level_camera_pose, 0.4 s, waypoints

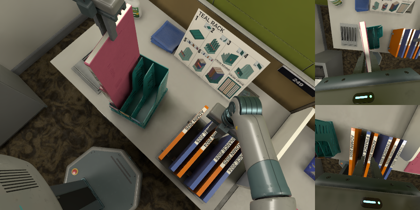R 214 823 120, -9 99 -10, 77 1 -64, 24. L -140 540 364, 0 100 0, 87 0 -49, 18. Camera 1139, 0 96 27, 100 0 0
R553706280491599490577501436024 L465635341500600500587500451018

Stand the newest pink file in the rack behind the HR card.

R559722278482597481573500432024 L465635341500600500587500451000
